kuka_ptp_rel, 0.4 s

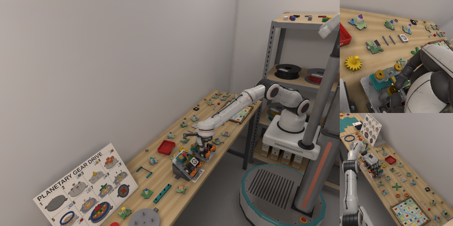R joints -63 51 60 -67 109 91, 467 521 69, 1 -1 -100, 55 -83 2, 3, tips 23 49 154, 26 82 155, 9 64 89, -14 61 80, -31 59 72. Torso joints 504. Base. Camera -60 1421 1004, 54 -65 -54, -80 -60 -8

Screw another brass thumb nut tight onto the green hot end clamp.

PTP_REL {A1 -0.20, A2 -0.28, A3 0.62, A4 -0.12, A5 -0.16, A6 0.40}
GRIP(0.0)
SET_thumb({thumb_x 1.3, thumb_y 2.1, thumb_z -0.1})
SET_index({index_x 0.6, index_y -1.7, index_z -0.1})
